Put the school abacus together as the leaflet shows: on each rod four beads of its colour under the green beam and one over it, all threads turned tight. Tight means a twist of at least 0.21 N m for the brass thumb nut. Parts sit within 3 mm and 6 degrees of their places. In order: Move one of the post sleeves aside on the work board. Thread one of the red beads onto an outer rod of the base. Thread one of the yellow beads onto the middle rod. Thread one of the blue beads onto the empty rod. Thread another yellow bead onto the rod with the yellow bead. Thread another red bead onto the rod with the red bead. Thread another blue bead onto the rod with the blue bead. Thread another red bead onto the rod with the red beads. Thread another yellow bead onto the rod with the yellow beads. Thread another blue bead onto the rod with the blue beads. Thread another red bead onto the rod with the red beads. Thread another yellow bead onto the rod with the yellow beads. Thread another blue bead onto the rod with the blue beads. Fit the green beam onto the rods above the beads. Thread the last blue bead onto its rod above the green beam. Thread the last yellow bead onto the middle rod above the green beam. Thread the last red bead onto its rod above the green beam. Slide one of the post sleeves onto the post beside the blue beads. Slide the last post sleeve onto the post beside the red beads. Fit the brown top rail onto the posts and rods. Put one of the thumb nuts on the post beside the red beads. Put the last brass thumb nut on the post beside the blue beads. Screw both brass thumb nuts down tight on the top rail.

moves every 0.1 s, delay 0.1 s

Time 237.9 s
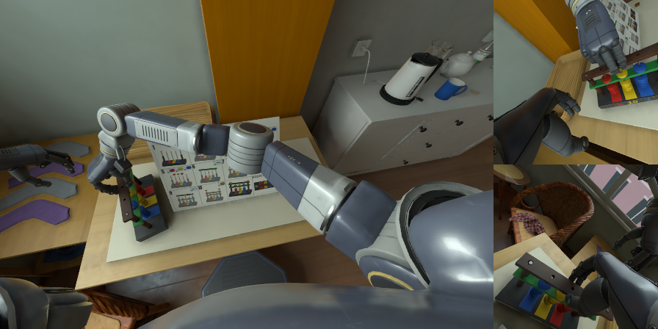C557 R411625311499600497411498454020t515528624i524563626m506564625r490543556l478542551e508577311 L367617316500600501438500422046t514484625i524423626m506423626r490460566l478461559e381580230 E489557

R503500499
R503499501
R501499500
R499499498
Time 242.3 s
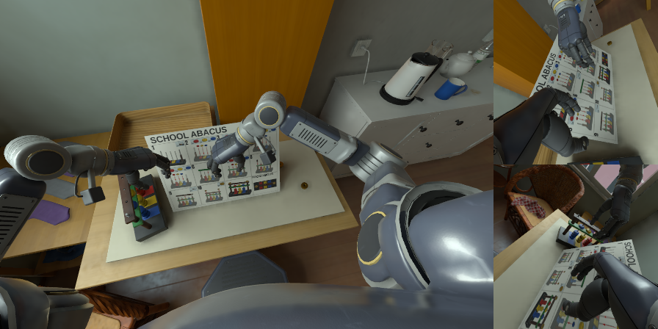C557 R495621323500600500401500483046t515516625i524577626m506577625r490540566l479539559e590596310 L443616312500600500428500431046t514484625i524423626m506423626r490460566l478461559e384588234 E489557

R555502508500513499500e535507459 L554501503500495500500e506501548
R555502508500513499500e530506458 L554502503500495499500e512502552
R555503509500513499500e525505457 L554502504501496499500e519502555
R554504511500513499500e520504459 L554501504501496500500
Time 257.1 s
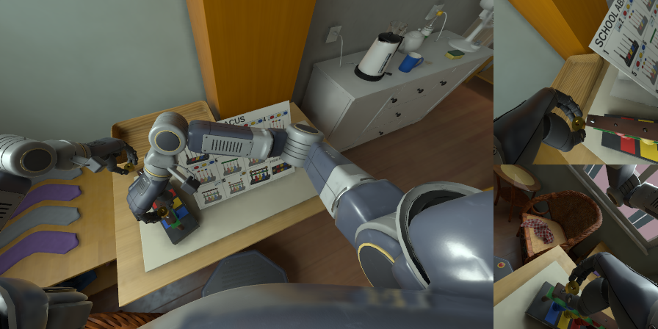C557 R450618290500600500425500434019t515529624i524564625m506563625r490543556l478541551e541589322 L416618325500600500479500402019t515471624i524437625m506436625r490457556l478458551e383583228 E489557

hold
hold
hold
hold
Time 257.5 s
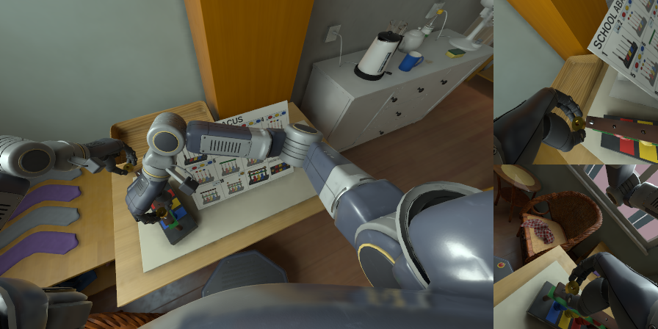C557 R449618289500600500425500434019t515529624i524564625m506563625r490543556l478541551e539589322 L414618324500600500479500402019t514471624i524437625m506436625r490457556l478458551e382583227 E489557

hold
hold
R501505498 L505502499
R499510498 L509505500
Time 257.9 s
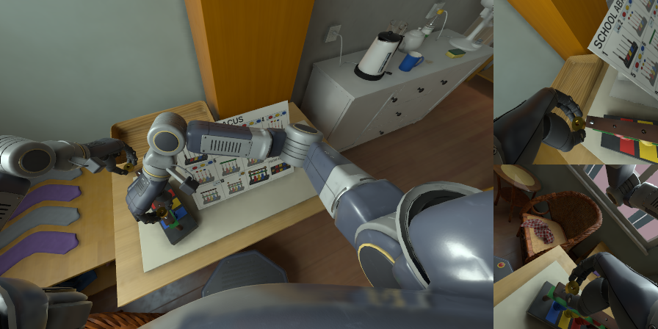C557 R449618289500600500425500434019t515529624i524564625m506563625r490543556l478541551e539589322 L415618325500600500479500402019t514471624i524437625m506436625r490457556l478458551e382583227 E489557

R500508498 L511506500
L510505500t502485496
L507502500
Rt503515496m499494498
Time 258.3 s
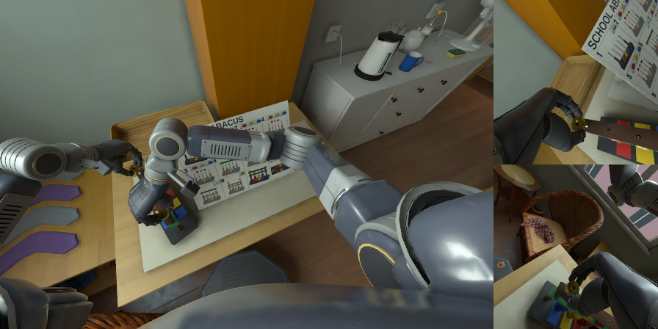C557 R449621289500600500425500434019t515529624i524564625m506563625r490543556l478541551e539591321 L418620325500600500479500402019t514471624i524437625m506436625r490457556l478458551e383585229 E489557

hold
hold
hold
hold
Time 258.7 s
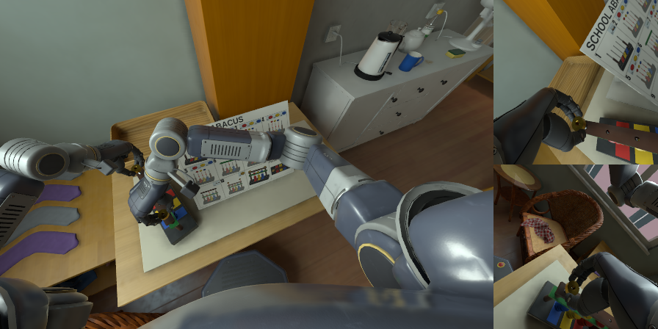C557 R449621289500600500425500434019t516529624i524564625m506563625r490543556l478541551e539591321 L419621325500600500479500402020t515471624i524437625m506437625r490457556l478458551e383585229 E489557

L503499499
hold
hold
Rt500515495
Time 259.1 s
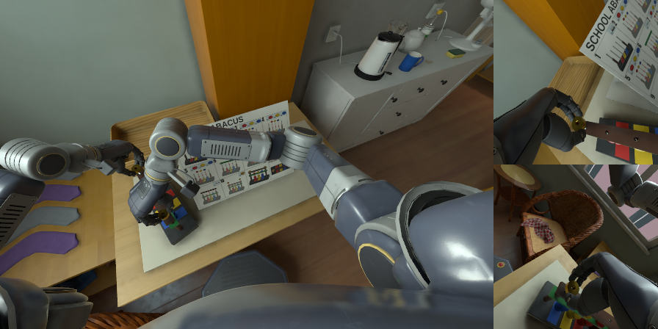C557 R449621289500600500425500434019t516529624i524564625m506563625r490543556l478541551e539591321 L419621325500600500479500402020t515471624i524437625m506437625r490457556l478458551e383585229 E489557

hold
L501500499
L501502499
L501504499
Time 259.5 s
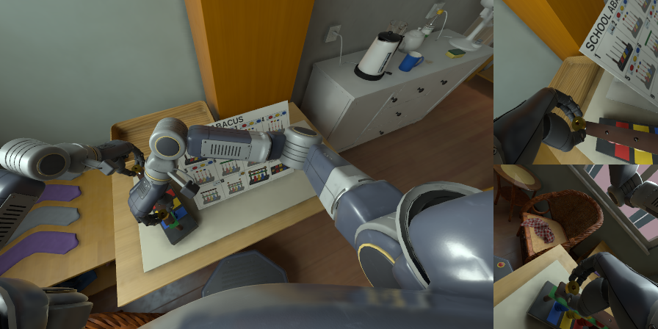C557 R449621289500600500425500434019t515529624i524564625m505563625r490543556l478541551e539591321 L419621325500600500479500402020t515471624i524437625m506437625r490457556l478458551e383585229 E489557

L501505499
L501505500
L501503500
hold
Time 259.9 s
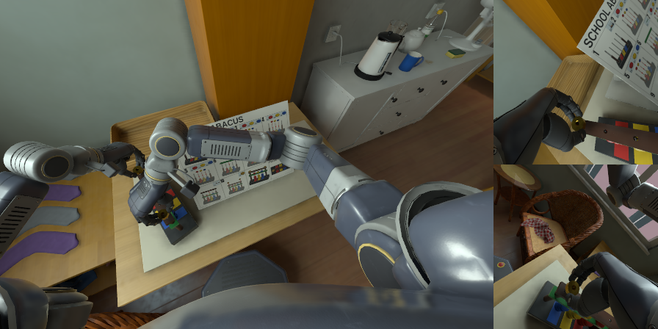C557 R449621289500600500425500434019t515529624i524564625m505563625r490543556l478541551e539591321 L419623325500600500479500402019t515471624i524437625m506437625r490457556l478458551e383586229 E489557

L502499499
hold
hold
hold
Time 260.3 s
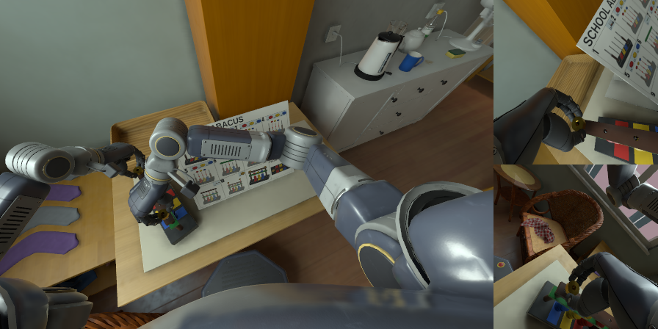C557 R449621289500600500425500434019t515529624i524564625m505563625r490543556l478541551e540591321 L419624325500600500479500402019t515471624i524437625m506437625r490457556l478458551e384587229 E489557

R502502499
R502504499
R502505499
R501505500
R501503500
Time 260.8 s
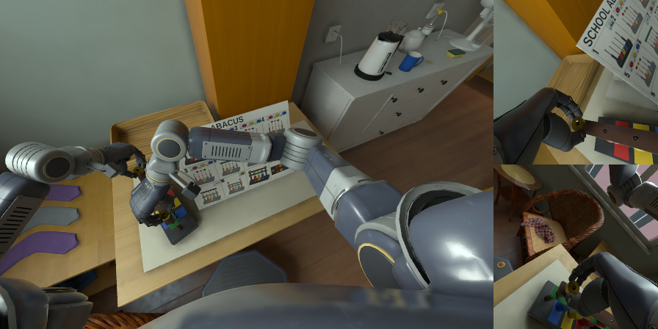C557 R449623289500600500425500434019t515529624i524564625m505563625r490543556l478541551e540592321 L419624325500600500479500402020t515471624i524437625m506437625r490457556l478458551e384587229 E489557

hold
R502500499
hold
hold
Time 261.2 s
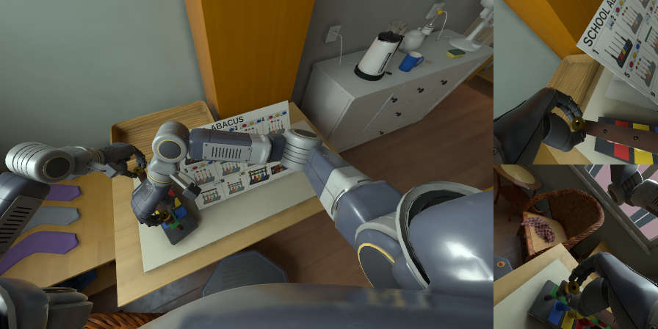C557 R449623289500600500425500434019t515529624i524564625m505563625r490543556l478541551e540592321 L419624325500600500479500402020t515471624i524437625m506437625r490457556l478458551e384587229 E489557

hold
R502501499501501500500 L502500499500502500500
R502502499501503500500 L502501499500503500500
R502502499500507500500 L502501499500507500500
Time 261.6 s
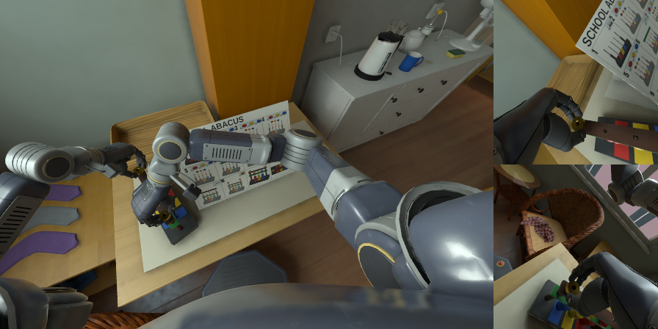C557 R449624289500600500424500435019t515529624i524564625m505563625r490543556l478541551e540592321 L419624325500600500477500403019t515471624i524437625m506437625r490457556l478458551e384587229 E489557

R502502499500512500500 L502502499500513500500
R501501499500521500500 L501501500500521500500
R502499499500529500500 L502500499500529501500t503484495m500506498
R502499499500535500500e507504499 L502499499500535501500
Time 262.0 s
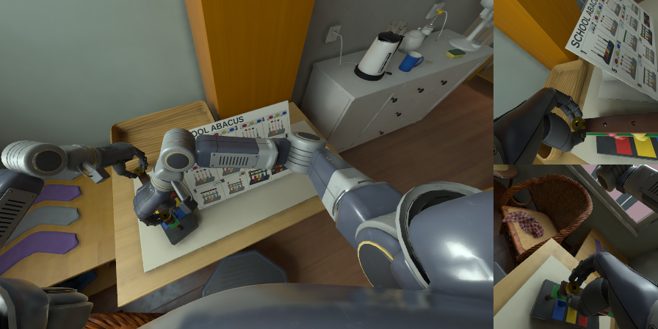C557 R449625289500600500410500456019t514529624i524564625m505564625r490543556l478541551e543594320 L419625325500600500454500411019t515471624i524437625m506437625r490457556l478458551e383586229 E489557

R501500499500538500500 L502499499500538500500
R501500499500540500500 L502499499500540500500e498494528
R501499499501540500500 L502499499500540500500
R501499499501540500500 L502499499500540500500
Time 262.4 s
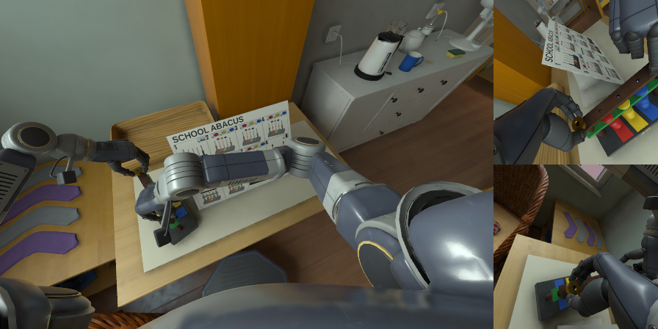C557 R449625289500600500401500511019t514529624i524564625m505564625r490543556l478541551e544597319 L419625325499600500413500451019t516471624i524437625m505437625r490457556l478458551e382584238 E489557

R501499499500540500500 L502499499500539500500e502488537
R501499499500539500500 L502499499500539500500t500484495i499507498
R501499499500538500500 L502499499500539501500
R501499499500533500500e471499487 L502499499500533501500
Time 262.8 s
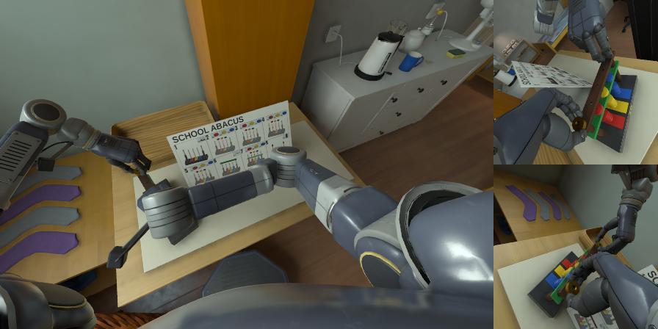C557 R449625289500600500424500565019t514529624i524564625m505564625r490543556l478541551e533600313 L419625325500600501400500508019t517472624i524437625m506437625r490457556l478458551e383580254 E489557

R501499499501526500500 L501499499500525500500
R501499499501514500500 L502499499500515500500
hold
Lt498484495
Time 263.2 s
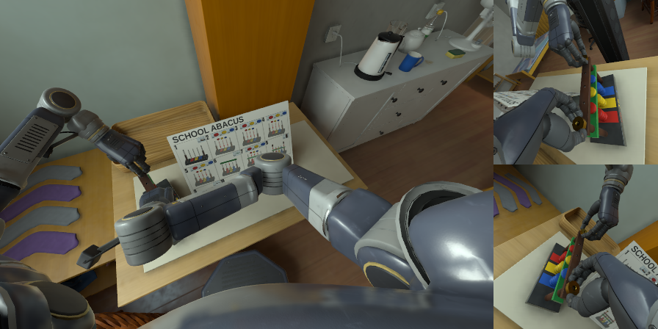C557 R449625289500600500448500585019t514529624i524563625m505564625r490543556l478541551e523600308 L419625325501600501408501539019t517472624i524437625m506437625r490457556l478458551e386577264 E489557

R502499499500500500500
Rt504514496
Rt503511497i499493498m500495498 L502499499500499501500t499488497i499505499m501503499
R502498500500496500500t501504499i500498499m500498499 L502498499500495501500t500496499i500502499m500501499
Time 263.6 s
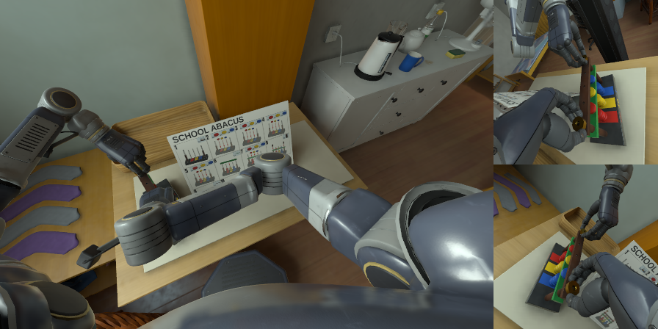C557 R449625289500600500448500585019t514529624i524563625m505564625r490543556l478541551e523600308 L419625325501600501408501539019t516472624i524437625m506437625r490457556l478458551e386577264 E489557

R502498500500490500500t499499500i500501500m500501500 L502498499500490501500t500501500i500499500m500499500e497500494
R501498500500480500500t499498500i500502500m500502500 L502498499500480501500t500502500i500498500m499498500
R501498500500470500500t499497500i500503500m500504500 L501498499500470501500t500502500i500496500m500497500
R502499499500460500500t499497500i500504500m500505500e535496518 L501499499500459500500t501503500i500496500m500496500e492511463
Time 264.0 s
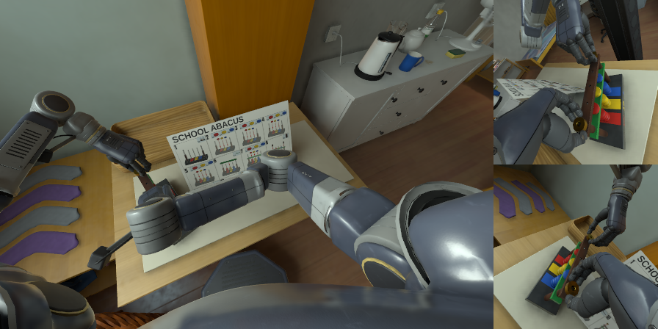C557 R449624289501600500430500571024t515526624i524565625m505565625r490543556l478541551e527600311 L419624325500600500401500517025t516475625i524435625m505436625r490457556l478458551e385578260 E489557

R502500499499452500500t500496500i500506500m500505500r500500503l500500503 L501500499500452500500t500504500i500495500m500494500r500501502l501502502
R501500499499449500500t500497500r500499504l500499503 L500500499500450500500m500495500r500502506l500501503e496510455
R501499499499450501500t501498500m501502500r500498507l501498506 L501499499500450500500t499501500i499497500m501497500r500501504l501502505
R501499500500452501500l500498504 L501499499500451500500r500501503l500501503
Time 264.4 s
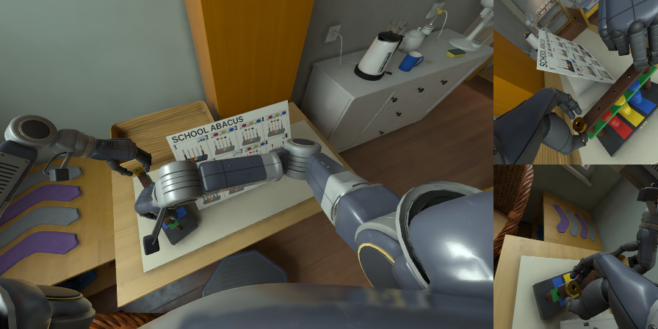C557 R449624289501600500400501508033t514523624i524571625m506571625r490542559l478541554e541597318 L419624325499600500414499449034t516479625i524430625m506429625r490459560l478459553e382582242 E489557

R501499500500453501500r500500503l500500503 L501499499500453500500r500500502l501502503
R501499500499457500500r500500502l500500502 L501499499500458500500l501501503e506513482
R501499500499464500500r500500502 L502499499501464500500r500500502
R501499499499477501500 L501499500501477500500r500500502
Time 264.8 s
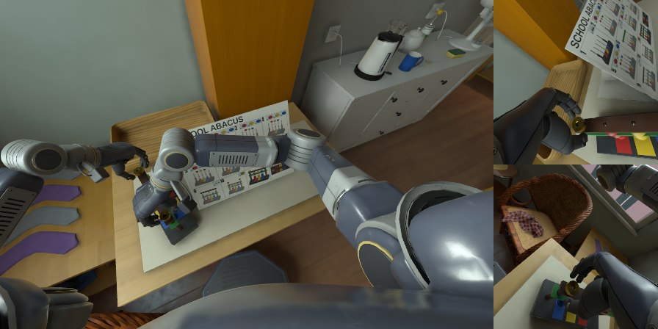C557 R449624289501600500416501445034t515522624i524572625m506571625r490541564l478540558e543592321 L419624325500600500464500407034t515478625i523429625m507429625r490459563l479461558e383586230 E489557

R501499499500491501500r500499501l500500501 L501499500500491500500r500500502l500500501
Rr500499501 L501499499r500500502l500500501
L501499499500500500500
R501500499500500500500
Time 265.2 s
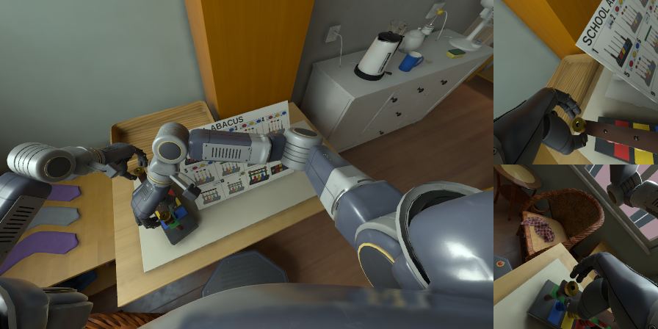C557 R449624289500600500425500434034t515522624i524572625m506571625r490540566l478539559e540591321 L419624325500600500478500402034t515478625i523429625m507429625r490459565l479461559e384588229 E489557

hold
Rt500505500i499494500m500494500 Lt500493500i500505500m500505500
R502500499500501500500t500506500m500495500 L502500499500501500500t500494500
R502501499500504500500t501506499i499497499m500497499r500500499l501500499 L502501499500504500500t500492499i500502500m500503500
R502501499500508500500t500502500i500496500m500496500r499500500l501500500 L501501499500508500500t500500499i500503500m500504500
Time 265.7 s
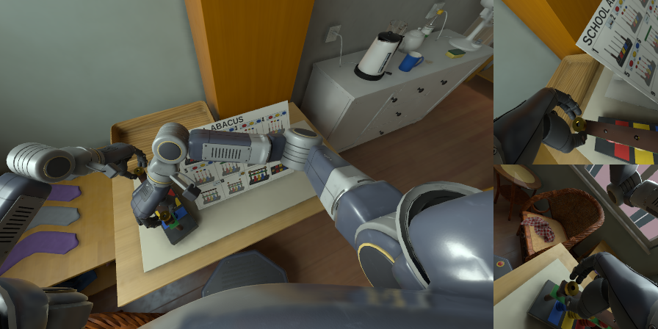C557 R449624289500600500425500434029t515524624i524569626m506568625r490540566l478539559e540592321 L419624325500600500478500402029t515475625i523431625m507432625r490459565l479461559e384588229 E489557

R501501499500516500500t500498500i500496500m500496500 L501500499500516501500i500504500m500505500
R501501499500530500500r500500501e511503501 L501500499500530501500t500501500
R502500500501541500500t501505499i500499499m500499499 L501500499500541500500t499501500i500504500m500499500
R502499500501546500500t501513497i499496498m499495497r500501498l500500498 L501499499500545500500t500494499i500502499m500503499
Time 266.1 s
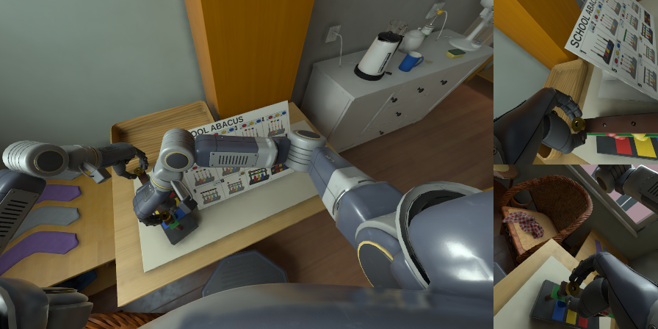C557 R449625289500600500410500457024t515525624i523564626m507565626r490540566l479539559e544593321 L419625325499600500452500412024t516474624i523435625m506436626r490459565l479461559e383587230 E489557

R502499500500547500500t502520494i499492497m499491496r500500497 L501499499500547500500t501486497i499506498m499507497r500500498l501499498
R501499500500547500500i499490497m499490496r500500497l501500497 L501499499500547500500t502480494i499509497m499511496r500500497
R500499500500547500500r500500497 L501499499500547500500t500485496i499507498m500509497l501499497e501486542
R500498500501547501500t501516495i498490497r500500497l501501498 L502499499500547500500t500488497i499506498m500507497r500500497
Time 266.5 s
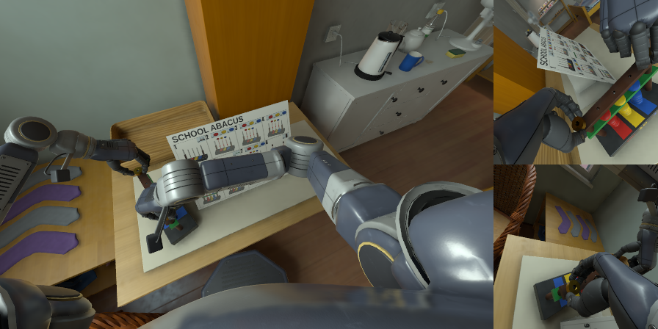C557 R449625289501600500403501524019t515530623i524565625m506565625r490540564l479540557e541597318 L419625325500600500407500463020t516472624i523437625m506436625r490459564l479461558e383584244 E489557

R501498500501545501500t501517495r500500497l500500498 L502499499500544500500t499489497r500500497l500500498
R501498500501538500500r500500497l500500498 L501499499501537500500t499488496l500500498e507487534
R501498500501528500500 L501499499501528500500t499485496i499506498m500508497r500499497l500500498
R502498500500514500500r500501497l500501498 L502498499500514501500l500499498
